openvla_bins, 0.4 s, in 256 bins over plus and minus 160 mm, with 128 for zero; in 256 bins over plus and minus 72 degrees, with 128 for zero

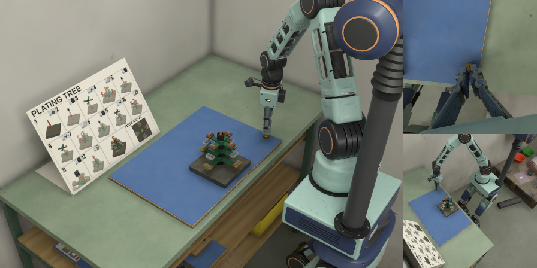R 233 -20 1820, 0 79 62, 27 -59 76, 5. Base. Camera 1156, 0 -79 -61

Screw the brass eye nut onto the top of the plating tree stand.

112 102 89 127 111 115 0 128 128 128
